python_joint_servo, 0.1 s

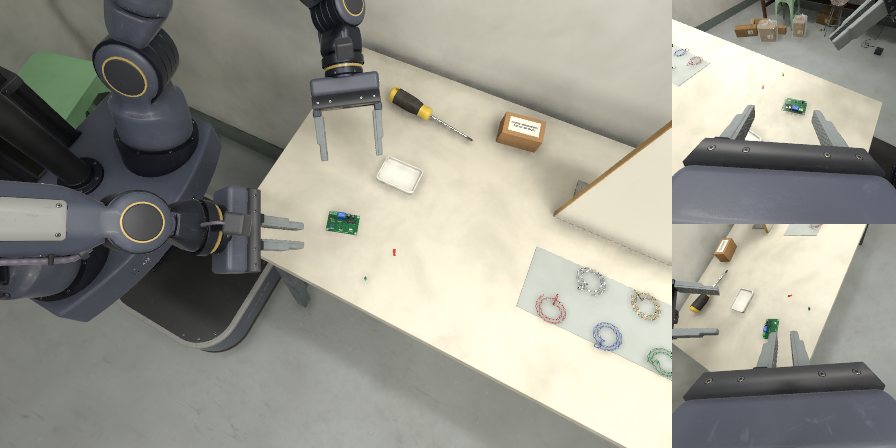R joints -37 25 -5 119 101 -4 81, 455 58 129, 54 49 -69, 48 -85 -23, 18. L joints 24 16 -4 114 55 52 46, 459 242 112, 47 -68 -56, -86 -50 -11, 83. Torso joints 420. Camera 612 -83 649, -19 33 -92, 88 47 -2
right.servo_j([-0.654, 0.440, -0.094, 2.076, 1.758, -0.067, 1.416])
right.gripper.move(0.018)
left.servo_j([0.427, 0.273, -0.078, 1.982, 0.952, 0.899, 0.808])
left.gripper.move(0.083)
torso.move(0.420)

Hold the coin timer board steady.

right.servo_j([-0.699, 0.577, 0.015, 1.968, 1.915, -0.321, 1.377])
right.gripper.move(0.011)
left.servo_j([0.424, 0.399, -0.057, 1.939, 0.956, 0.931, 0.768])
left.gripper.move(0.080)
